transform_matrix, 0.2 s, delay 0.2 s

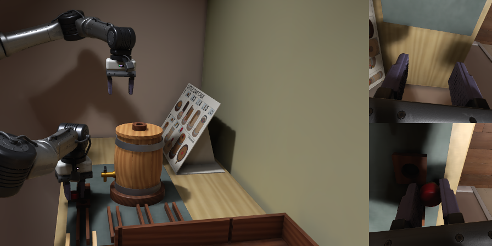R 399 -193 39, 0 0 -100, -97 -26 0, 26. L 546 44 298, 0 0 -100, -100 0 0, 57. Base. Camera 446 -1243 548, 24 93 -27, 97 -23 6
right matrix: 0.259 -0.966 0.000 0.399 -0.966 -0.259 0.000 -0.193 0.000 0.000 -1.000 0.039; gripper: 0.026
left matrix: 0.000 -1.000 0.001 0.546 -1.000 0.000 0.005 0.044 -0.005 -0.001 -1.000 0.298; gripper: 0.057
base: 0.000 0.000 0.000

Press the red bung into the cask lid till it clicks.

right matrix: 0.259 -0.966 0.000 0.399 -0.966 -0.259 0.000 -0.193 0.000 0.000 -1.000 0.084; gripper: 0.000
left matrix: 0.001 -1.000 0.001 0.546 -1.000 -0.001 0.005 0.044 -0.005 -0.001 -1.000 0.298
